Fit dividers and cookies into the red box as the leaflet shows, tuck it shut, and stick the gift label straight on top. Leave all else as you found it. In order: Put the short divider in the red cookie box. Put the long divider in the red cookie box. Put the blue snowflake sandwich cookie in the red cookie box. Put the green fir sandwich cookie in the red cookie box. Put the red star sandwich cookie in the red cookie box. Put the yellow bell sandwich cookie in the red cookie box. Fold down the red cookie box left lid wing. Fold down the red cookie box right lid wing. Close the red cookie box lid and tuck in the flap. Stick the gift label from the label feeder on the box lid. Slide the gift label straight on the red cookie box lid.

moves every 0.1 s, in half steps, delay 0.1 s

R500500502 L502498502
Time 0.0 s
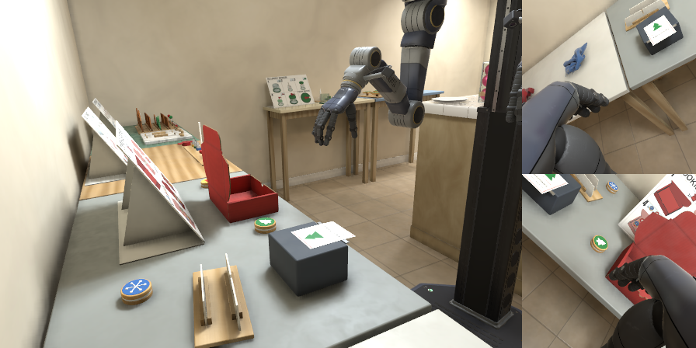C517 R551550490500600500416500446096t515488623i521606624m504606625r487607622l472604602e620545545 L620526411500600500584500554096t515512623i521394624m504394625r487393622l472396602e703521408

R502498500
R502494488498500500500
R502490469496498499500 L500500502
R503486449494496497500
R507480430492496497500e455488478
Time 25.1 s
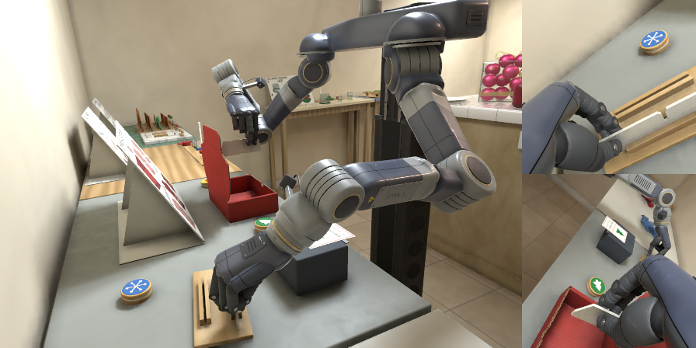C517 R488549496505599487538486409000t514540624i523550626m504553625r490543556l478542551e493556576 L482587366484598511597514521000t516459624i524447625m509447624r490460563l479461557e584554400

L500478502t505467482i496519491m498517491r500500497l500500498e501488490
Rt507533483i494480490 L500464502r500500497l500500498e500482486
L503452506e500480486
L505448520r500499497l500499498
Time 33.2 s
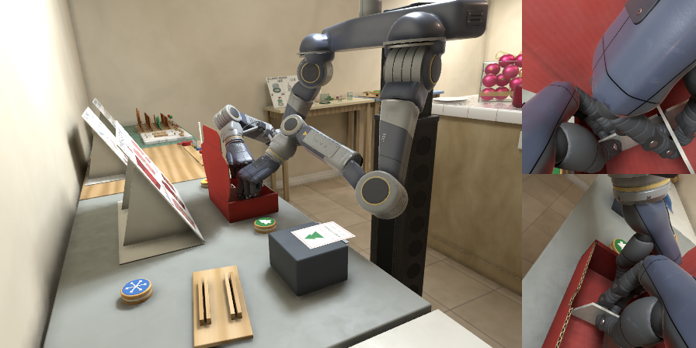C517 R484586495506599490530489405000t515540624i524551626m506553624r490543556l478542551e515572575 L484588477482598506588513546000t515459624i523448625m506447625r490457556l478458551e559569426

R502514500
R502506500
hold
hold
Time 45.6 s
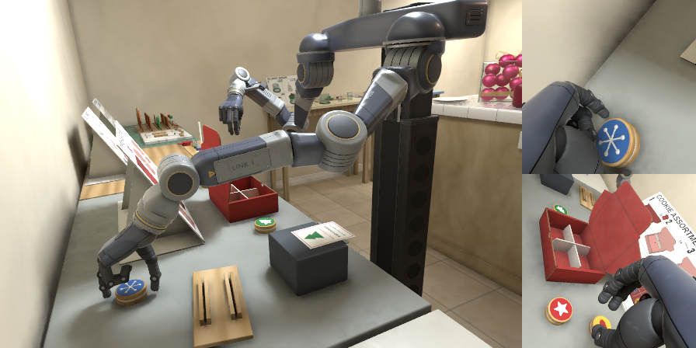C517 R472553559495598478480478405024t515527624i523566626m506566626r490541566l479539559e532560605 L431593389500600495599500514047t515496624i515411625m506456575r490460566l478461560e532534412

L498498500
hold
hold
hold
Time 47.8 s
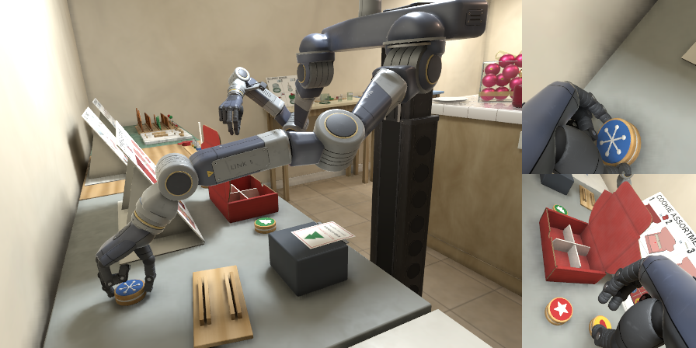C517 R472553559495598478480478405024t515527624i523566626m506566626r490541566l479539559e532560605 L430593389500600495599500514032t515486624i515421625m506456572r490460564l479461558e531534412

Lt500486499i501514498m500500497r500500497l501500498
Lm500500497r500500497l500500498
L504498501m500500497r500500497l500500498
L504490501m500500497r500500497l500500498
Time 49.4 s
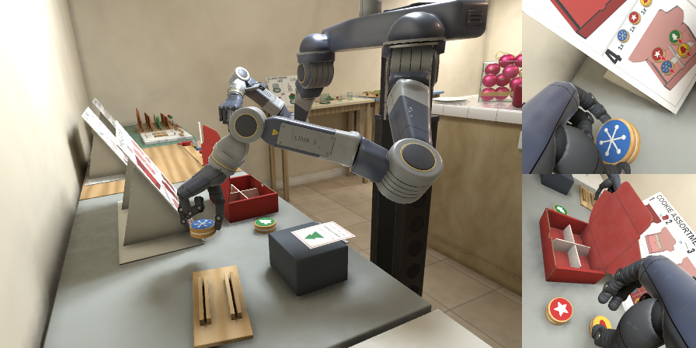C517 R472553559496598478480478405024t515527624i523566626m506566626r490541566l479539559e532560605 L466575421499600494599501489031t515485624i515422625m506455563r490457556l478458551e563549399

L578474568502516498500e534510498
L578476570502516498500e532512500
L578476570502516498500e526512501
L578476570502516498500e522510501
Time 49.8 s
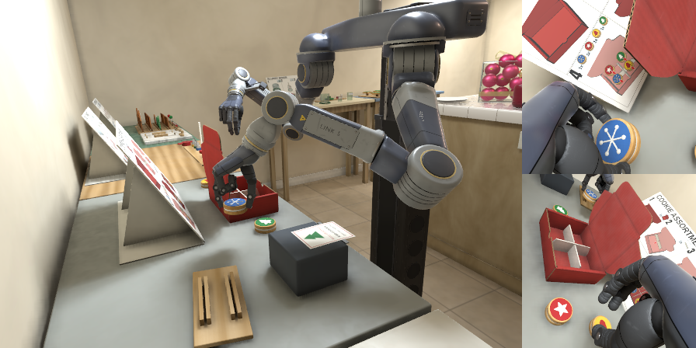C517 R472553559496598478480478405024t515527624i523566626m506566626r490541566l479539559e532560605 L481570434498600494598500479031t515485624i515422625m506455563r490457556l478458551e569551399

L578476570500518498500e516506502
L572478571500518498500e506506503
L560484573502516498500e494504503
L535500578502516498500
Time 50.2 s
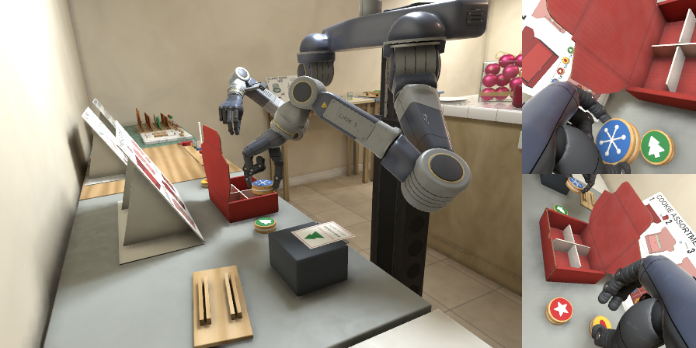C517 R472553559495598478480478405024t515527624i523566626m506566626r490541566l479539559e532560605 L498565452498600495594500466031t515485624i515422625m506455563r490457556l478458551e573553400

L509516582500516500500
L487530586500516500500
L471536589502516500500
L469536587502516500500e437504530
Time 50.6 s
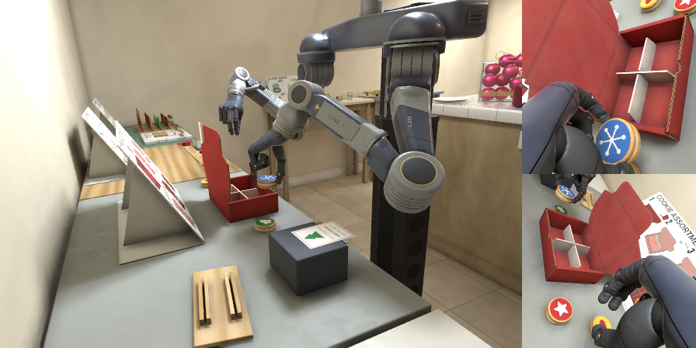C517 R472553559495598478480478405024t515527624i523566626m506566626r490541566l479539559e532560605 L496571470498600495589500455031t515485624i515422625m506455563r490457556l478458551e562555405

L472534578500514500500e443500530
L479526557500510500500e459500526
L487516536500506502500
L494506517
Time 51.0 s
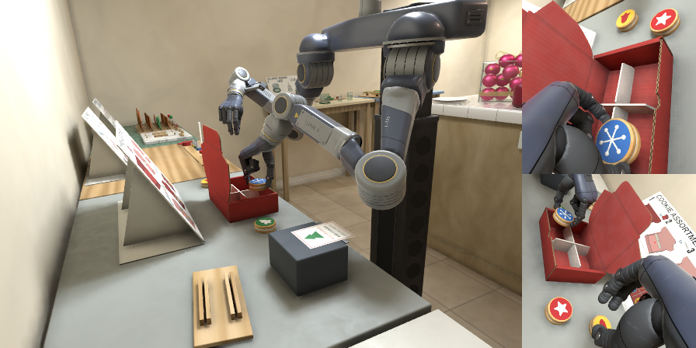C517 R472553559495598478480478405024t515527624i523566626m506566626r490541566l479539559e532560605 L490577484498600495585499447031t515485624i515422625m506455563r490457556l478458551e552555411

hold
hold
hold
hold
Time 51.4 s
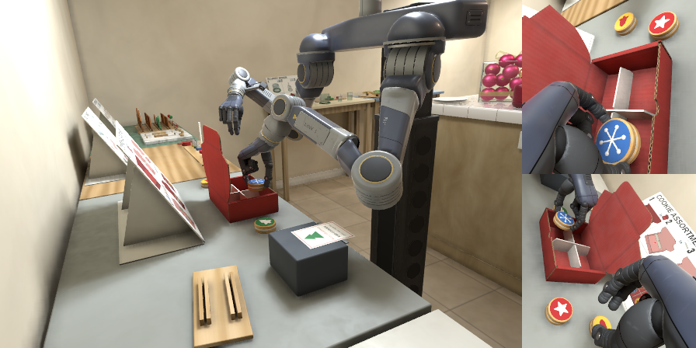C517 R472553559495598478480478405024t515527624i523566626m506566626r490541566l479539559e532560605 L490577484497600495585500447031t515485624i515422625m506455563r490457556l478458551e552555411

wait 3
L500504498
L500508498
L500518498502500500500
L499526496
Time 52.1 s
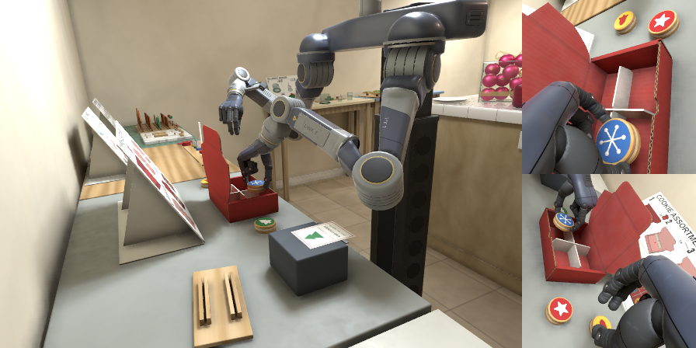C517 R472553559495598478480478405024t515527624i523566626m506566626r490541566l479539559e532560605 L490578484497600495585500447031t515485624i515422625m506455563r490457556l478458551e552556411

L499532494
L499536496
L502536498
L502532498
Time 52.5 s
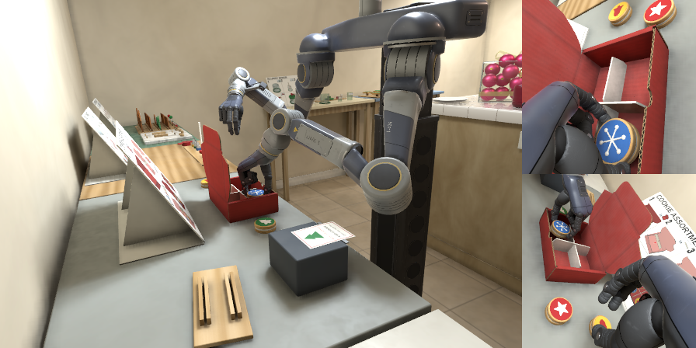C517 R472553559495598478480478405024t515527624i523566626m506566626r490541566l479539559e532560605 L489586484498600496585500447031t515485624i515422625m506455563r490457556l478458551e557559412

L502524500
L502518500
L502512500
L502506500
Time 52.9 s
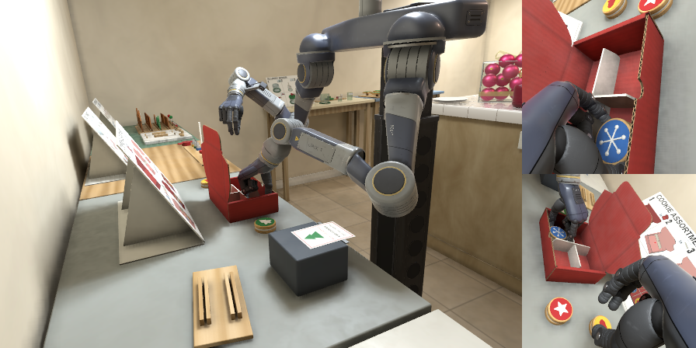C517 R472553559495598478480478405024t515527624i523566626m506566626r490541566l479539559e532560605 L489591484498600496585500447031t515485624i515422625m506455563r490457556l478458551e560561413

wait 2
L502500498t500493499i501507499
Lt501500500i500501500
Lt500501500i500498500
L502500500t500503500i500497500
Le497496494
hold
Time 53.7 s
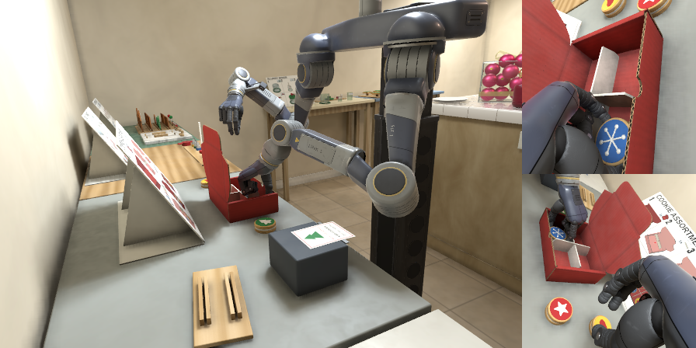C517 R472553559495598478480478405024t515527624i523566626m506566626r490541566l479539559e532560605 L489592484497600496585500447036t515488624i515419625m506455563r490457556l478458551e560562413

Lm500501502r500501502l500500502
Lm500501506r500502504
L502496500r500503505l501502505
L502490500m500500506r500501506l500501503
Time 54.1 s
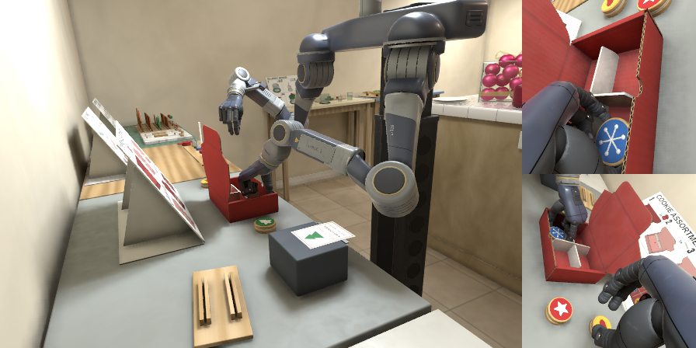C517 R472553559495598478480478405024t515527624i523566626m506566626r490541566l479539559e532560605 L489592484497600496585500447036t515489624i515418625m506456566r490458559l478459553e560561413

L504480499m500500506r500500504
L504468499m500500505r500499503l500500502
L506456501r500500502
L506446501r500500502
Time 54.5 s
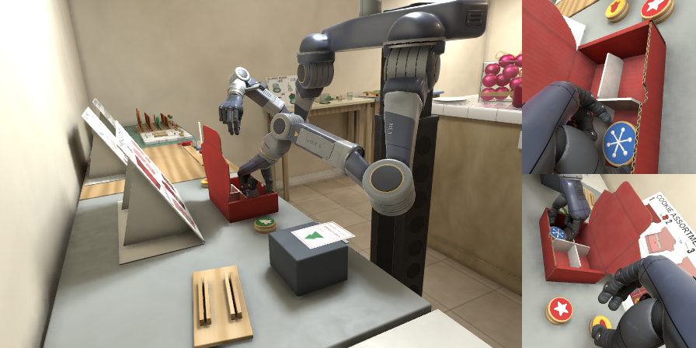C517 R472553559495598478480478405024t515527624i523566626m506566626r490541566l479539559e532560605 L489585484497600496585500447036t515489624i515418625m506457573r490459564l478460557e557559412

L506448501m500500501l500500502
L506460499r500501501
L506476501
Ll501501501
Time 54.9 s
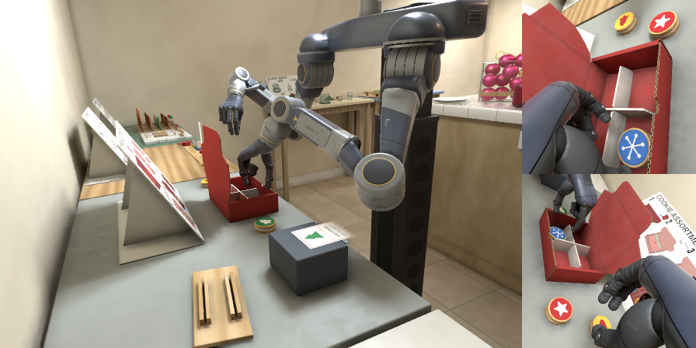C517 R472553559495598478480478405024t515527624i523566626m506566626r490541566l479539559e532560605 L490577484497600496585500447036t515489624i515418625m506457574r490460566l478460559e553556412

L502498500
hold
hold
L504494487498500502500t500508500i500491500
L506488473494498503500t500514500i500486500e506488483
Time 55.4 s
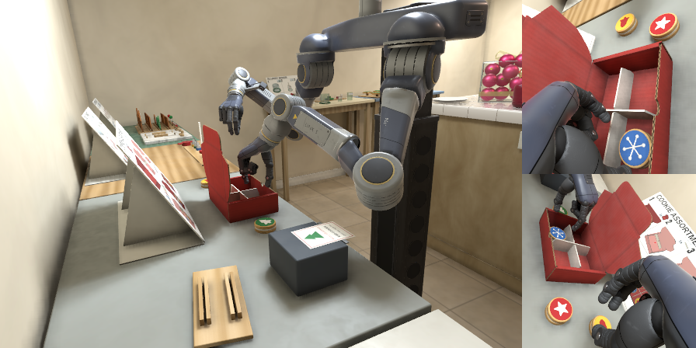C517 R472553559495598478480478405024t515527624i523566626m506566626r490541566l479539559e532560605 L490576484497600496585500447036t515489624i515418625m506457574r490460566l479461560e552556412

L510482450488496504500e511480474
L511478432483494506500e520480469
L514486420479492507500i500498500e532484468
L515500415477492507500e544490468
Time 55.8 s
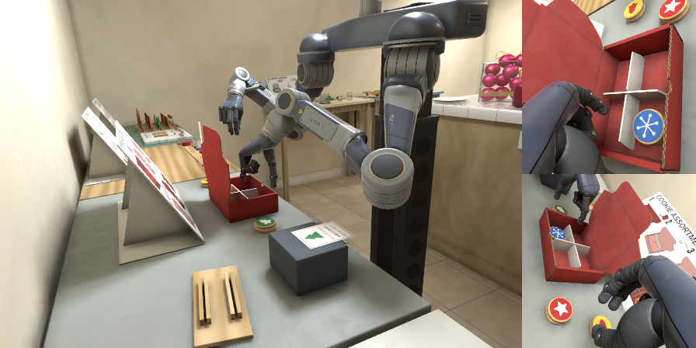C517 R472553559495598478480478405024t515527624i523566626m506566626r490541566l479539559e532560605 L492572472494599486587498451057t515503624i515404625m506457574r490460566l479461560e558552405

L514514420479492507500e555496473
L513522428481492507500e556500479
L511522446486494504500
L508514467490498503500
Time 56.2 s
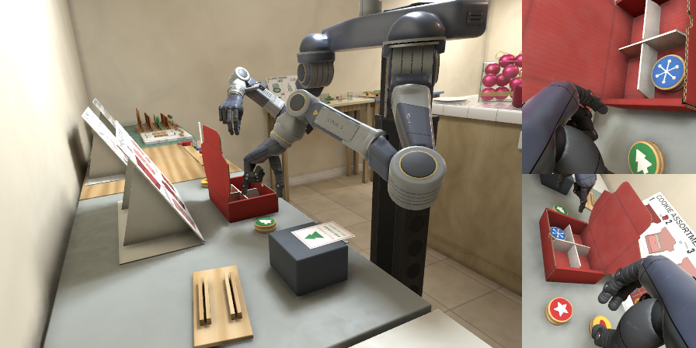C517 R472553559495598478480478405024t515527624i523566626m506566626r490541566l479539559e532560605 L494575456490595472590496456058t515503624i515404625m506457574r490460566l479461560e567552401

L504506483
hold
hold
hold
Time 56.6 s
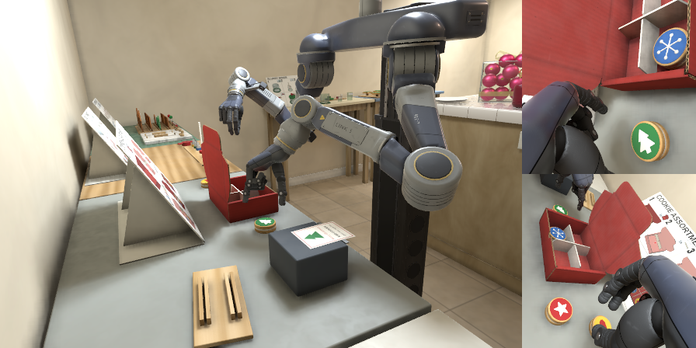C517 R472553559495598478480478405024t515527624i523566626m506566626r490541566l479539559e532560605 L494577451489594467590495457058t515503624i515404625m506457574r490460566l479461560e571552399

L502508500500498500500t500494500i500505500
L502520500
L500536502i500505500
L500548502t500495500i500505500
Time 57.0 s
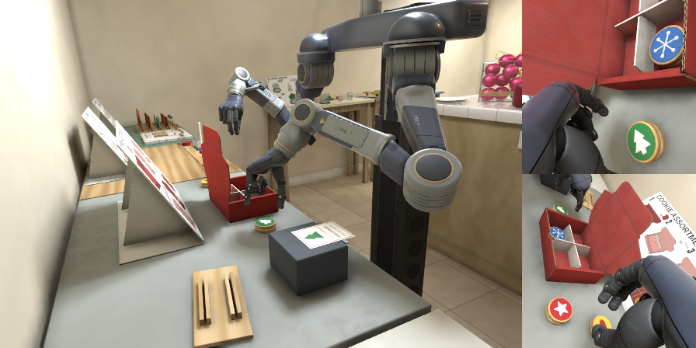C517 R472553559495598478480478405024t515527624i523566626m506566626r490541566l479539559e532560605 L494580451490594467590495458050t515498624i515408625m506457574r490460566l479461560e572553400

L502550500500500500500t500495500i500505500
L502544498t500495500i500505500
L502532500t500495500i500505500
L502520502t500496500i500505500
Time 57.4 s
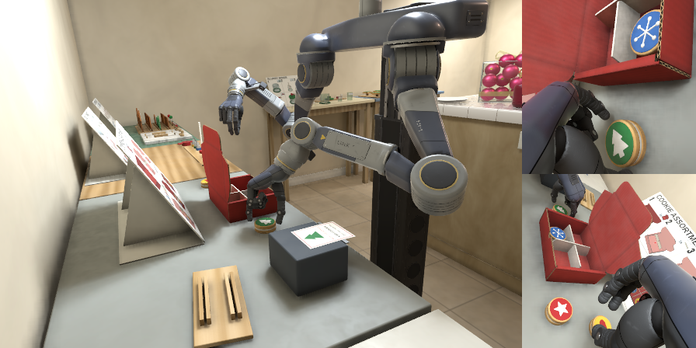C517 R472553559495598478480478405024t515527624i523566626m506566626r490541566l479539559e532560605 L494591451490594467590495458042t515492624i515414625m506457574r490460566l479461560e577556402

L502510500t500496500i500505500
Lt500496500i500505500
Lt500496500i500505500
Lt500496500i500505500
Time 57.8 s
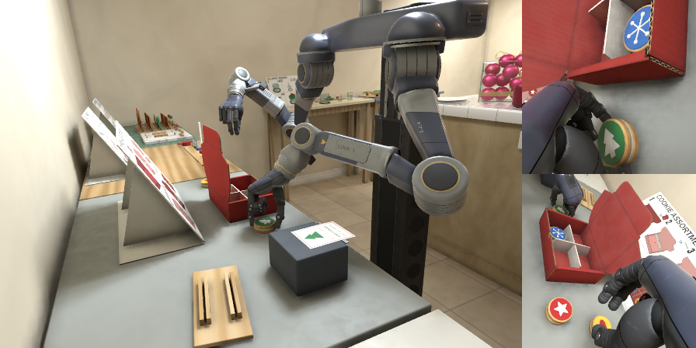C517 R472553559495598478480478405024t515527624i523566626m506566626r490541566l479539559e532560605 L494593451490594467590495458034t515488624i515420625m506457574r490460566l479461560e578557403

Lt500499500i500503500
Lt501493499i501507499m500500498r500499499l500500499
Lt501488499i501512499m500500497r500500497l501500497
Lt501487499i501512498m500500497
Lt500486499i501514498m500500497r500500497
Lt500486498m500500497r500500497l500500497
Lm500500497
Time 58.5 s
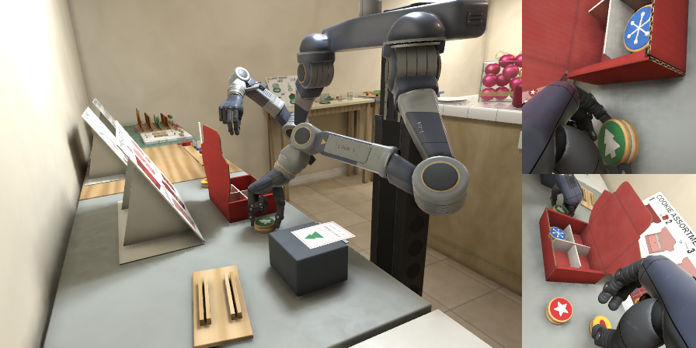C517 R472553559495598478480478405024t515527624i523566626m506566626r490541566l479539559e532560605 L494593451490594467590495458032t515487624i515423625m506456571r490460563l479461557e578557403

Lt501486498m500500497r500500497
L502496500m500500497r500500497l500499498
L502488500
L503478504m500500497r500499498l500499498
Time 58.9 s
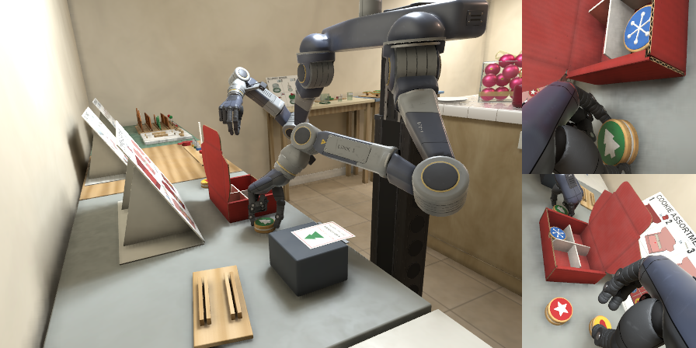C517 R472553559495598478480478405024t515527624i523566626m506566626r490541566l479539559e532560605 L494592451490594467590495458031t515486624i515423625m506456567r490460559l479460553e578557403

L506460511500506500500e478484489
L507444519500514500500
L508436533500524500500m500499498r499499499l500499499
L510436545500532500500
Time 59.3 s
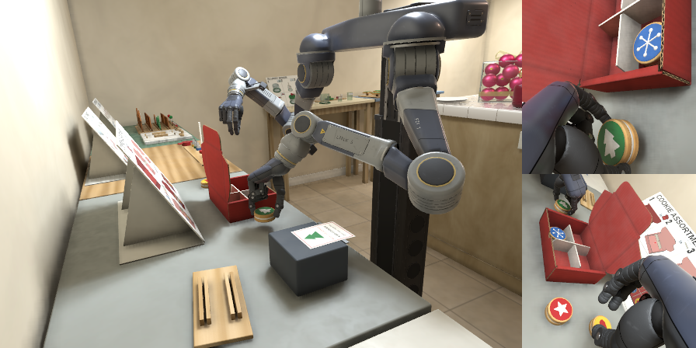C517 R472553559495598478480478405024t515527624i523566626m506566626r490541566l479539559e532560605 L495583454487594468587495451032t515486624i515423625m506456564r491459558l479460552e572553400

L505444552500534500500
L495454557500536500500r500499499l500499499
L480472563500536500500
L469488569500536500500
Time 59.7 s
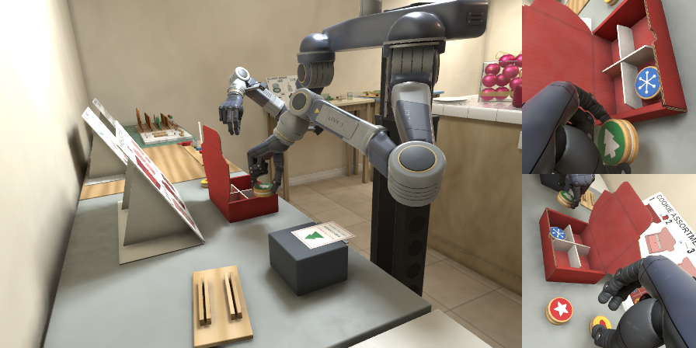C517 R472553559495598478480478405024t515527624i523566626m506566626r490541566l479539559e532560605 L495572465480594472573495432032t515486624i515423625m506455563r490458557l478458551e562548399

L463496569500536500500e432476519
L461498570502536500500e434476523
L459500568502534502500e439480530
L456502566500534502500
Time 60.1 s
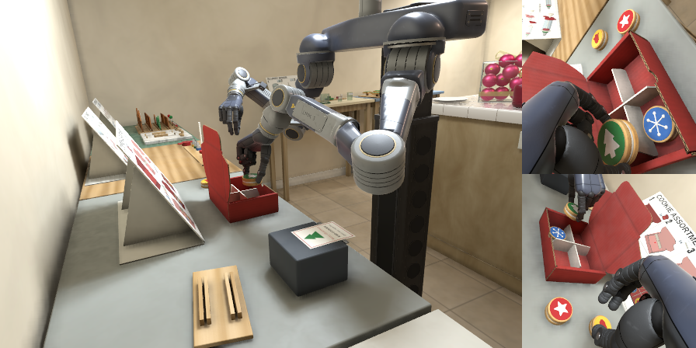C517 R472553559495598478480478405024t515527624i523566626m506566626r490541566l479539559e532560605 L486571480474594478552494415032t515486624i515423625m506455563r490458556l478458551e547543404

L451508559500536502500
L446516551502536502500
L443520544502534502500
L444522536502532502500
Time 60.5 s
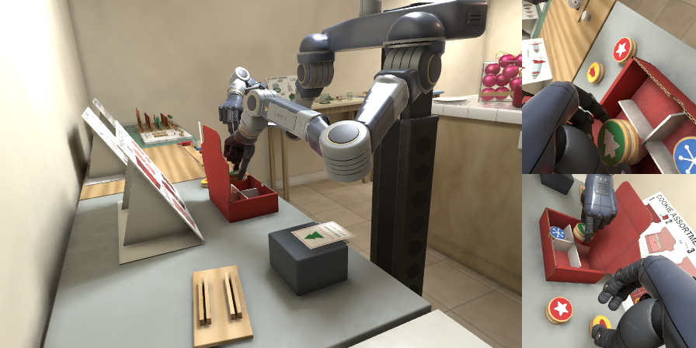C517 R472553559495598478480478405024t515527624i523566626m506566626r490541566l479539559e532560605 L475573494469594486527494404032t515486624i515423625m506455563r490458556l478458551e535539412

L459518524500524500500
L474510514500514500500
L489504508
hold
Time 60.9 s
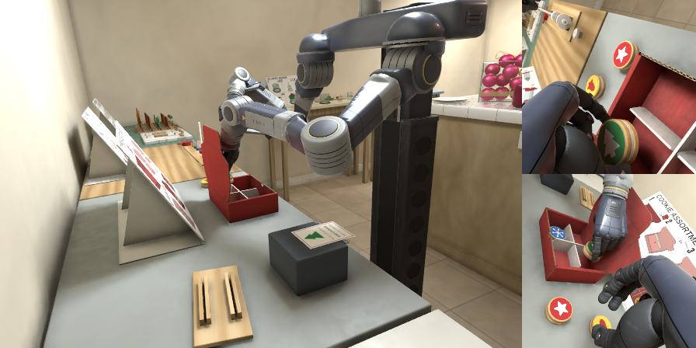C517 R472553559495598478480478405024t515527624i523566626m506566626r490541566l479539559e532560605 L465577501467594492509494401032t515486624i515423625m506455563r490458556l478458551e528538419

hold
L504498497500500502500
hold
hold
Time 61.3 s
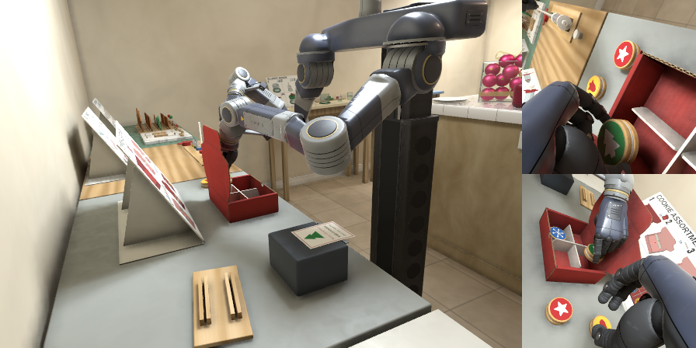C517 R472553559495598478480478405024t515527624i523566626m506566626r490541566l479539559e532560605 L465577501467594492509495401032t515486624i515423625m506455563r490458556l478458551e528538419

L502504498
L502510498500502500500
L501518496
L501526496
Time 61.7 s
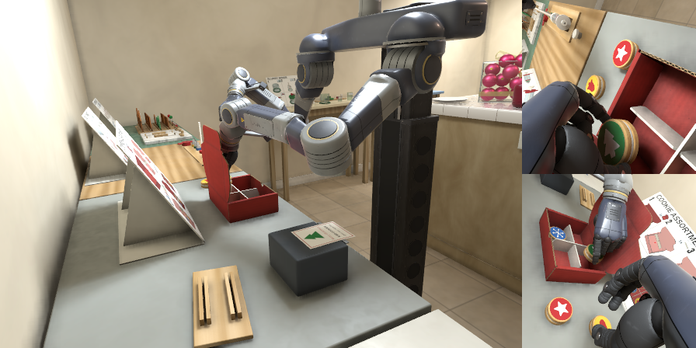C517 R472553559495598478480478405024t515527624i523566626m506566626r490541566l479539559e532560605 L465578501466594492508495400032t515486624i515423625m506455563r490458556l478458551e529539419

L499532496e508512499
L499536496e508512501
L500536498e508514503
L502532498e506514503
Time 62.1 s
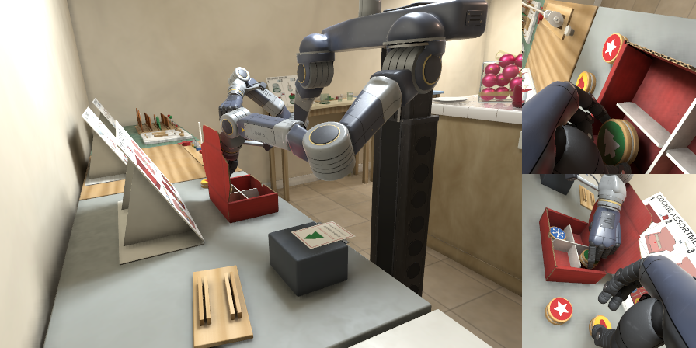C517 R472553559495598478480478405024t515527624i523566626m506566626r490541566l479539559e532560605 L464585500466594492508495400032t515486624i515423625m506455563r490458556l478458551e530541420

L502526500e506512503
L502518500e504510503
L502510500e502506502
L502506500e502502500
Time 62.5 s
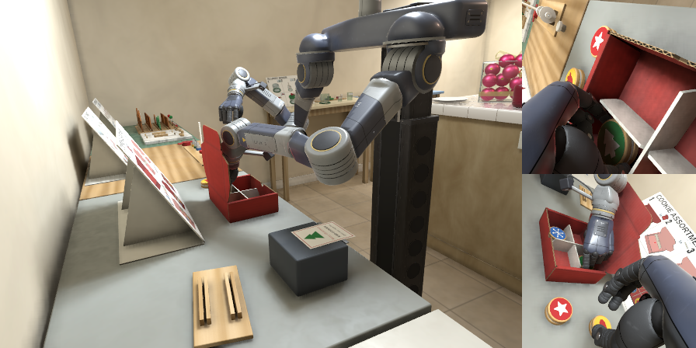C517 R472553559495598478480478405024t515527624i523566626m506566626r490541566l479539559e532560605 L464591500466594492508495400032t515486624i515423625m506455563r490458556l478458551e531544421

hold
hold
hold
Lt500493499i501507499
Lt501500500i501500500
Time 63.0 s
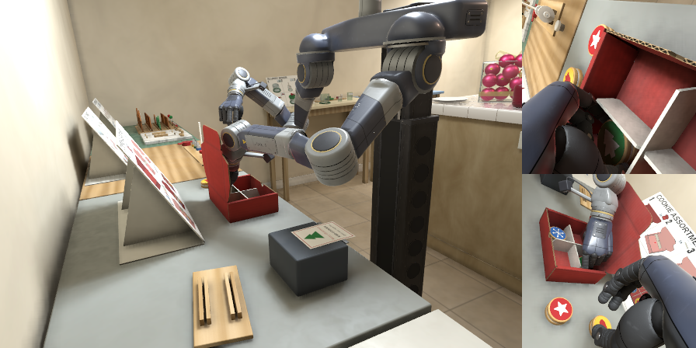C517 R472553559495598478480478405024t515527624i523566626m506566626r490541566l479539559e532560605 L464592500466594492508495400032t515486624i515423625m506455563r490458556l478458551e532544421

Lt500501500i500498500
Lt500502500i500497500
Lt500502500
Lt500502500
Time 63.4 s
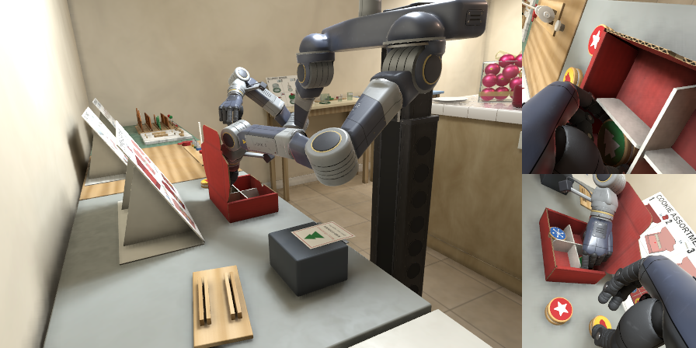C517 R472553559495598478480478405024t515527624i523566626m506566626r490541566l479539559e532560605 L464592500466594492508495400035t515488624i515420625m506455563r490458556l478458551e532544421

Li500499500
Lt499500500
L504496499t500499500i500499500
L504490499i500499500
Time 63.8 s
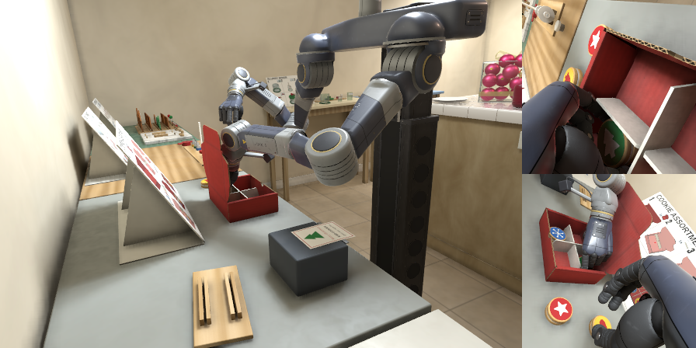C517 R472553559495598478480478405024t515527624i523566626m506566626r490541566l479539559e532560605 L464592500466594492508495400037t515490624i515419625m506455563r490458556l478458551e532544421

L502480498
L504466499
L506454499i500499500m500501502r500501502l500501501
L506446501m500501506r500501504l500501503
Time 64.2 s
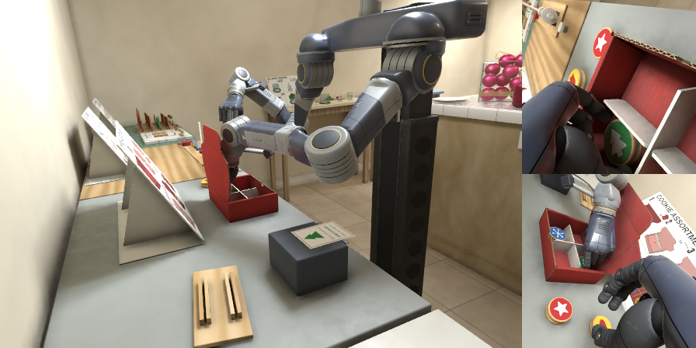C517 R472553559495598478480478405024t515527624i523566626m506566626r490541566l479539559e532560605 L464588500466594492508495400037t515489624i515419625m506455563r490458556l478458551e531543420

L506450501m500501508l501503504
L506460501m500501507r500501506l501502505
L504476499m500500505l500501502
L504490499m500500503r500500504l500500502e497490496
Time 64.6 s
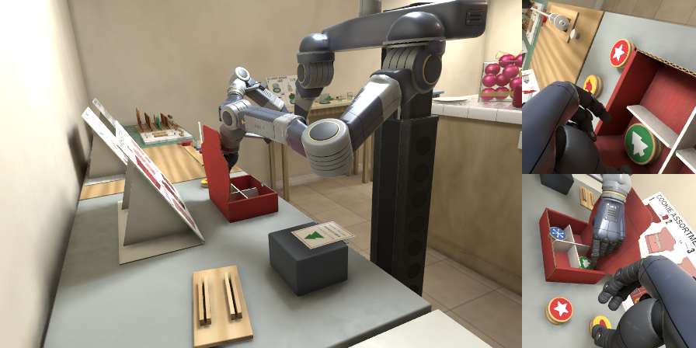C517 R472553559495598478480478405024t515527624i523566626m506566626r490541566l479539559e532560605 L465578501466594492508495400036t515489624i515418625m506457570r490459561l478461555e529539419

Lm500499502r500500502l500500502
L502498498r500500502
Lm500500501
Rt500499500i500502500m500499499 Lr500500501l501500502
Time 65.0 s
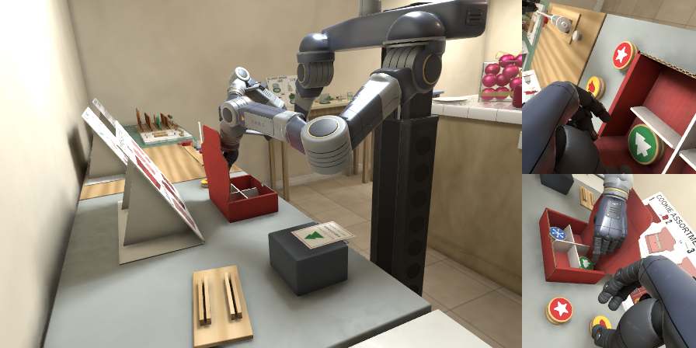C517 R472553559495598478480478405024t515527624i523566626m506566626r490541566l479539559e532560605 L465577501466594492508495400037t515489624i515418625m506456574r490460565l478461558e529538419

Rt500491502i499512502m499492494
Rt500477502i497526502m499479476
Rt500469501i493532499m500478459
Rt500470497i493526496m501488459
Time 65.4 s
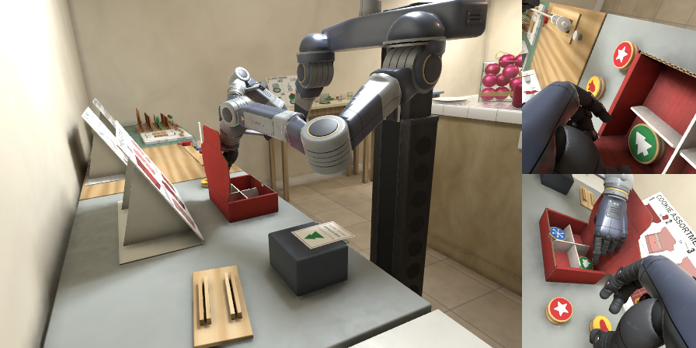C517 R472553559495598478480478405034t515518626i522579628m505556617r490541566l479539559e532560605 L465577501466594492508495400036t515489624i515418625m506457574r490460566l479461559e529538419

Ri495514496m501497477
Rm500499492
Rt500496499m500500496
hold
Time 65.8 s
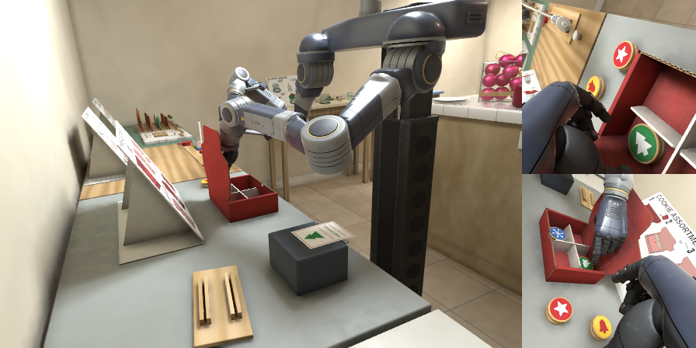C517 R472553559495598478480478405069t515489623i516605624m506543578r490541566l479539559e532560605 L465577501466594492508495400036t515489624i515418625m506457574r490460566l479461559e529538419

hold
R503502496500496502500t500507502i499496502 L513494490504496499500
R505508491503490506500t500505501 L525490476506492499500
R506516483505482509500i500495501 L543482456510484497500
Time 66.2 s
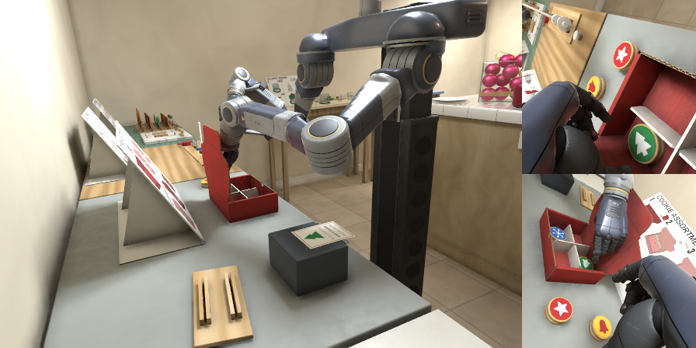C517 R472553559495598478482478404067t515491624i515603625m506543575r490541566l479539559e532560604 L466576499467594493510496401036t515489624i515418625m506457574r490460566l479461559e531539416

R505520479506476511500t500504501i500496501 L557476440512476496500
R505524475506472513500t500505501i500493501m500500498r500500499 L565472431514472496500e577520441
R505528475506470515500t500504500i500497500m500501500r500499500 L569470428515470494500
R505528475506470515500t500503501i500497501m500500499r500500499 L571470426515468492500
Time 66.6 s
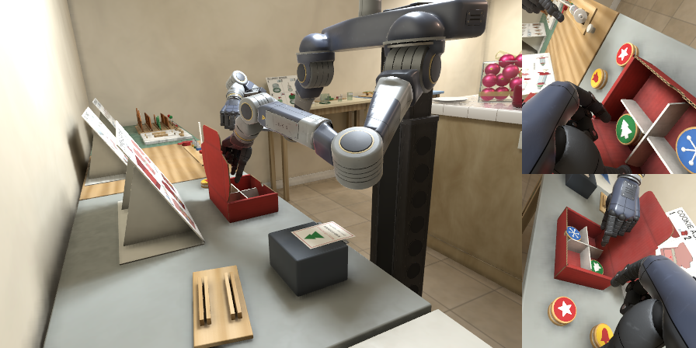C517 R473558555491598481499481402060t515495625i515597626m506543574r490541566l479539559e530562603 L477572488470595496525504403036t515489624i515418625m506457574r490460566l479461559e543543407

R505528475506470515500t500500499i500501499m500500501r500500501e493502495 L571472426513468492500
R507528475506470515500t500502500i500497500m500500499r500500499e497494504 L571472428513470492500
R505528475506470515500i500496500m500500498r500500498l500500498e496488513 L571470428515470494500
R505528475506470515500t500499500i500502500m500500501r500500501l500500501e493492507 L571470426515470494500
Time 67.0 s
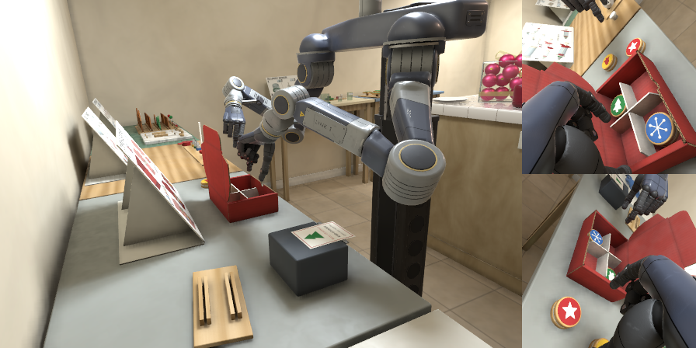C517 R473565549483597483527488404055t515499625i515594626m506544573r490540565l479539559e529561603 L494564470475597501550514415036t515489624i515418625m506457574r490460566l479461559e572550398

R505528477506470515500r500500501e490496499 L571472426515470492500
R505528477506468515500l500500501e489492506 L571472426515470492500
R505530475506468515500e487484512 L571472426513470492500
R505528477506472513500e489488508 L567472431513470492500
